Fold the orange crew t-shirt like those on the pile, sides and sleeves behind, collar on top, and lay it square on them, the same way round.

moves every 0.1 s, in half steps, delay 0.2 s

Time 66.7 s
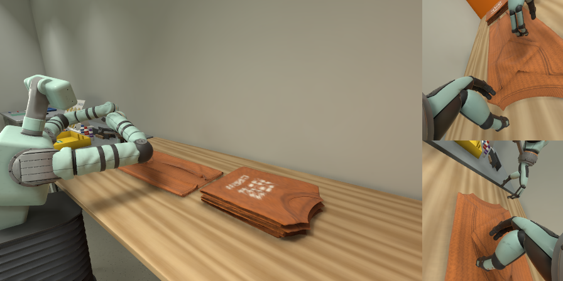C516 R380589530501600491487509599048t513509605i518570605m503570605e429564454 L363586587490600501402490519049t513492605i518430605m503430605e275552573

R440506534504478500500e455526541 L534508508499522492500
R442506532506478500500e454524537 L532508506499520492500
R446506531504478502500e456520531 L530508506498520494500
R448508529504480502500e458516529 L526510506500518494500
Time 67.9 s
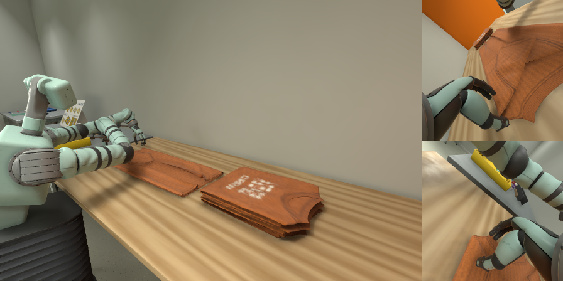C516 R348597550501600497446504584048t513509605i518570605m503570605e402572475 L381596593504600497417505556049t513492605i518430605m503430605e299569576

R494508500
L500500496
hold
hold
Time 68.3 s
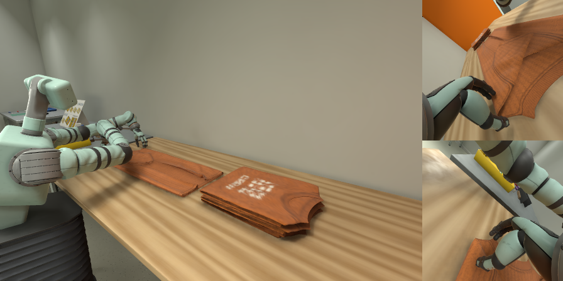C516 R346600551501600497444503583048t513509605i518570605m503570605e400573476 L382600593504600497419505558049t513492605i518430605m503430605e301572576

R498506496 L498506496
R498514494e506502496 L501514492
R498514494e508496497 L501514492
R498510496e504496498 L498510494
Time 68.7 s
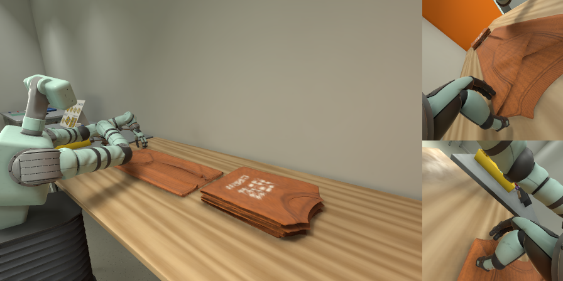C516 R345602551501600497444503583048t513509605i518570605m503570605e400573476 L382602593504600497419505558049t513492605i518430605m503430605e300572576

R498508496e502500498 L498506496
L498504496
R500502498
R500502498t501502500i500498500m500498500 L500502498t500498500i500502501m500502501
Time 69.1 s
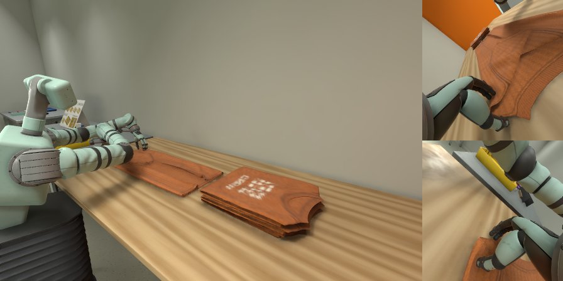C516 R345604550502600497444503583048t512509604i518570605m503570605e401572475 L382604592505600497419505558049t513492605i518430605m503430605e300574576

R502502496t501509500i500494500m500497500 L502502496t501490499i500507500m501503500
R504502494t502521497i499487499m500493499 L504500494t501477496i500514498m501507499
R504502492t503534490i499479495m500488497 Lt503464489i499524494m501513497
R504502494t504538486i499476493m500485497 L502500496t503467487i499524493m500514497
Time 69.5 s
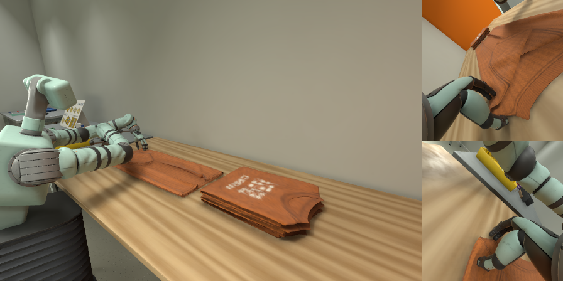C516 R345604550502600497444503583043t512511605i518566605m503568605e401572475 L383604592505600497419506558041t513486604i518434605m503432605e300574576

R502502496t503524491i500484495m500488498 L502500496t502483494i500515496m500511499
R502498494t501509497i500493498 L502498494t500495499i500507499
Rt500501500i500497499m500498500 L502498494t499501501i500503500m500501501
R504498494t499491504i500503502m500502502 L502500494t498510504i500496502m500498502
